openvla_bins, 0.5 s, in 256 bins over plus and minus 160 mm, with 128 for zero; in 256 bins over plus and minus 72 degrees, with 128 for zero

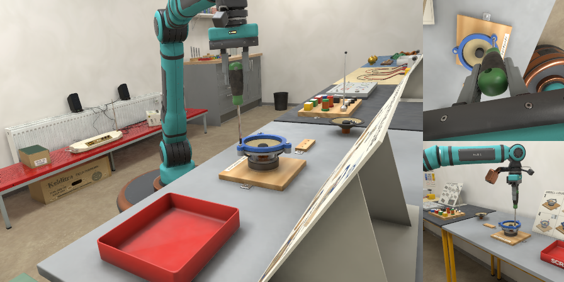R 60 -148 748, 9 95 30, -98 4 17, 32. Camera 346, -8 -95 -30

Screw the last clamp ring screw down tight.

128 129 128 135 212 154 52
